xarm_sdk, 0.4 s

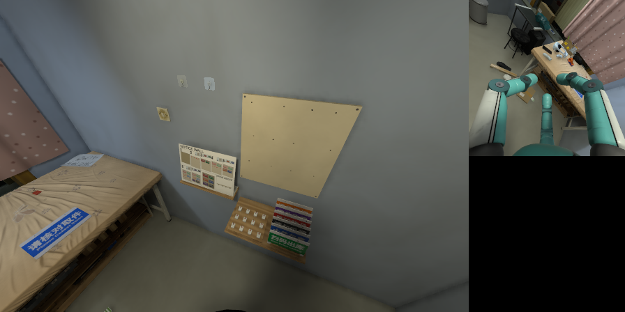R -49 450 447, 7 92 -38, 99 0 16, 37, tips 0 -27 152, 23 14 152, -23 13 152. Base. Head -3 36. Camera 118 -5 945, 80 -5 -59, -6 -100 0
arm.set_servo_cartesian([-48.6, 450.4, 446.9, 156.7, -65.9, 111.1])
arm.set_gripper_position(214)
arm.move_thumb(0.0, -27.1, 152.5)
arm.move_index(23.4, 13.5, 152.4)
arm.move_middle(-23.0, 13.3, 152.5)
base.move(0.0, 0.0, 0.0)
head.move(-3.2, 36.5)

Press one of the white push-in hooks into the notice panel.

arm.set_servo_cartesian([-49.5, 450.3, 446.9, 156.7, -65.9, 111.2])
arm.set_gripper_position(216)
arm.move_thumb(0.0, -26.9, 152.7)
arm.move_index(23.2, 13.2, 152.6)
arm.move_middle(-23.4, 13.3, 152.6)
base.move(113.2, -0.2, -0.2)
